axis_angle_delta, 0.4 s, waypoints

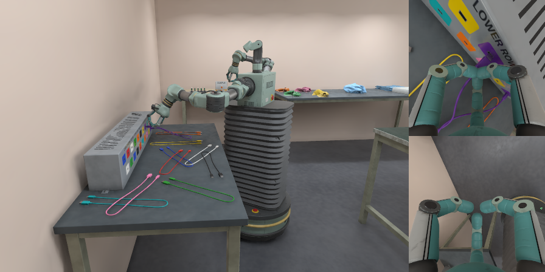R 420 -410 269, 35 -13 -93, -87 32 -37, 13, tips 0 -14 133, 12 7 133, -12 7 133. L 410 635 105, 48 35 -81, 73 35 58, 0, tips 0 7 133, 7 -2 134, -6 -2 134. Base. Camera -594 1687 487, 50 -81 -30, -85 -52 -2

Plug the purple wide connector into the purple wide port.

right position: -0.1 0.0 0.0; gripper: 1.3; thumb: 0.0 0.0 0.0; index: 0.0 0.0 0.0; middle: 0.0 0.0 0.0
left position: -1.3 -0.4 0.3; rotation: -0.82 -0.02 0.57 5.2; gripper: 1.8; thumb: 0.0 -1.5 -1.3; index: -2.5 1.2 -2.4; middle: 2.5 1.3 -2.5
base: 0.0 0.0 0.0
